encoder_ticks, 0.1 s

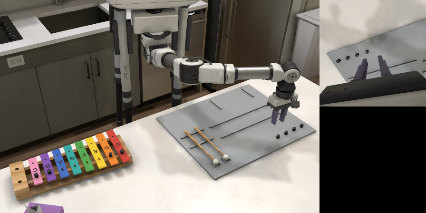R joints -9 104 -93 73 -77 92 65, 667 441 117, 1 -1 -100, 29 -96 1, 31. Torso joints 638. Base. Camera 1766 -206 1041, -80 12 -59, 14 99 0
1944,3229,992,2877,1175,3092,2784,31,638,0,0,2048

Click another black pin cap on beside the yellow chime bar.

1946,3229,993,2879,1175,3091,2784,31,638,-6,21,2048
